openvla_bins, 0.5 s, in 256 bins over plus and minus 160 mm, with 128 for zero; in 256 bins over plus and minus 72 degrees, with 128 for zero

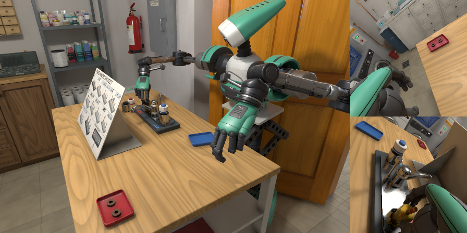R -155 -82 1228, 4 91 42, -9 42 -90, 30, tips 14 24 124, 25 69 125, 6 68 125, -10 40 60, -21 40 54. L 139 95 600, 3 90 43, 75 -30 59, 40, tips 14 -19 124, 24 -74 125, 7 -74 125, -10 -40 66, -21 -39 59. Base. Camera 519, -3 -90 -43

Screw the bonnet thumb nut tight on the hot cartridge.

129 128 128 129 173 149 40 128 130 127 127 127 128 128 127 128 128 129 126 128 129 126 128 128 128 128 128 128 107 128 128 128 128 128 128 128 128 128 128 128 128 128 128 128 128 128 128
